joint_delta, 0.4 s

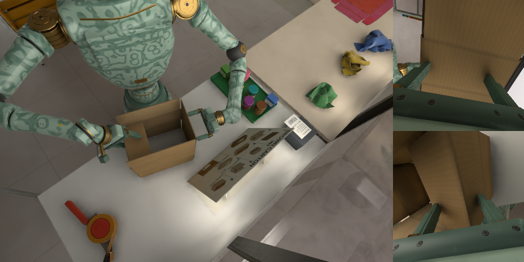R joints 93 49 -101 112 -96 58 41, 441 -109 936, 0 53 -85, 0 -85 -53, 76. L joints 38 47 -55 81 -46 75 48, 447 144 903, 1 -100 1, 100 1 0, 110. Torso joints 322. Base. Camera 804 7 1765, -35 17 -92, 33 94 5

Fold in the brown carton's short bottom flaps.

R497498502501501494502499 L504515501500491512485501 B500500500
